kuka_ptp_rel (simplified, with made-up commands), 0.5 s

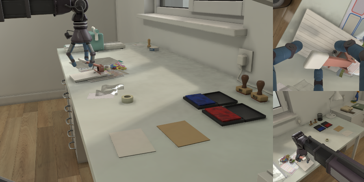R joints 39 76 76 0 -90 -1, 508 -373 72, 0 0 -100, 79 -61 0, 64, tips 0 -40 146, 35 20 147, -35 20 147. Torso joints 578. Camera -482 -1164 345, 84 45 -32, 46 -89 -3

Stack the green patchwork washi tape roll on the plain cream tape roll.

GRIP(64.3)
SET_torso({t1 34.5})
